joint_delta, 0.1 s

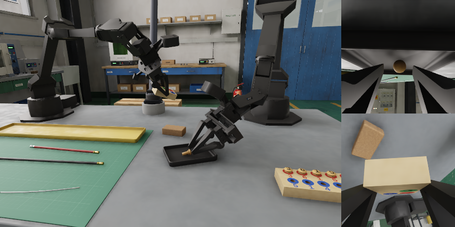R joints 62 39 54 33 77 -53, 229 87 140, -38 41 -83, -89 -39 21, 44. L joints 24 19 128 -78 -39 40, 397 181 23, 24 -78 -58, 96 28 2, 32. Camera 887 186 255, -95 -12 -28, -12 99 -3

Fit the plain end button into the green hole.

R500500500500500500490 L503512494509501490500
